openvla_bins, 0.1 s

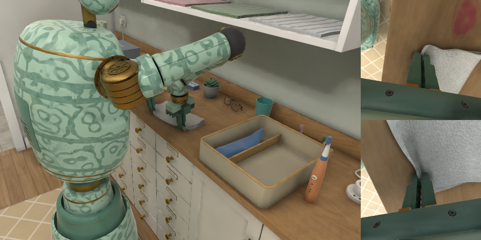R 4 23 1145, 6 83 56, 76 -39 51, 4. L -128 -51 1267, 12 80 59, 76 -46 47, 3. Base. Camera 600, 3 -87 -49

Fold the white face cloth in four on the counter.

128 128 128 128 128 128 0 128 128 128 128 128 128 4 128 128 128
